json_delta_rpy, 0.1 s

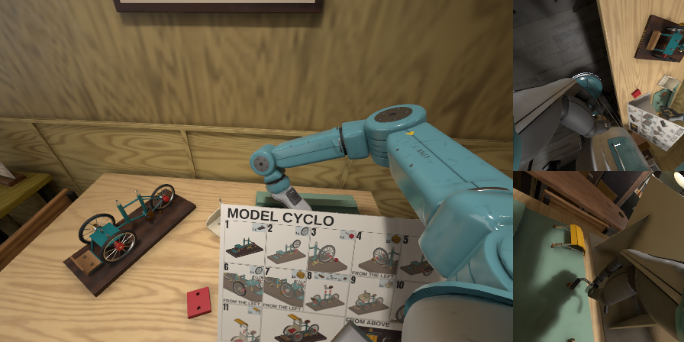R 392 -366 82, 0 0 -100, -98 -20 0, 0, tips 15 36 124, 16 58 125, 6 44 63. L 418 365 247, -30 -95 0, 0 0 100, 9, tips 15 -30 124, 15 -64 126, 6 -43 74. Base. Head -36 39. Camera 146 -50 593, 63 -46 -62, -59 -81 0

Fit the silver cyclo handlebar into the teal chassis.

{"right": {"position": {"x": 6.3, "y": 7.5, "z": 5.2}, "rotation": {"roll": 0.1, "pitch": 0.2, "yaw": -3.9}}}
